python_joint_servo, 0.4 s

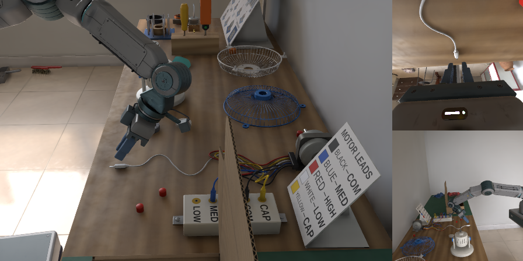R joints -8 73 -46 66 -148 -91 -31, 563 -154 52, -57 5 -82, -10 -100 1, 20. Torso joints 542. Camera 628 -920 589, 13 83 -54, 99 -15 -1
arm.servo_j([-0.133, 1.266, -0.810, 1.149, -2.581, -1.587, -0.535])
arm.gripper.move(0.020)
torso.move(0.542)

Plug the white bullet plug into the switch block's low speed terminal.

arm.servo_j([-0.130, 1.290, -0.801, 1.145, -2.570, -1.566, -0.531])
